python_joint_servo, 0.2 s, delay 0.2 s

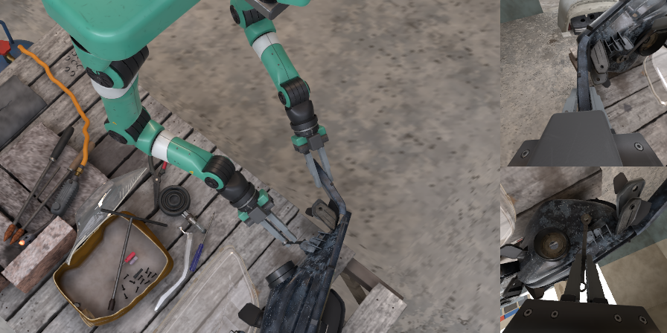R joints -16 -11 101 -12 -33 48, 401 -111 1000, 83 12 -54, 17 87 46, 8. L joints -18 -15 97 2 -33 -1, 348 81 947, 72 -26 -65, -31 -95 3, 22. Torso joints 474. Base. Camera 650 -521 2559, -26 28 -92, 72 70 1
right.servo_j([-0.287, -0.201, 1.767, -0.213, -0.583, 0.830])
right.gripper.move(0.008)
left.servo_j([-0.315, -0.262, 1.701, 0.037, -0.573, -0.013])
left.gripper.move(0.022)
torso.move(0.474)
base.move(0.000, 0.000, 0.000)

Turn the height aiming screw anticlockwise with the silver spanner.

right.servo_j([-0.110, -0.270, 1.819, 0.160, -0.517, 0.609])
right.gripper.move(0.000)
left.servo_j([-0.319, -0.261, 1.701, 0.022, -0.573, -0.002])
left.gripper.move(0.012)
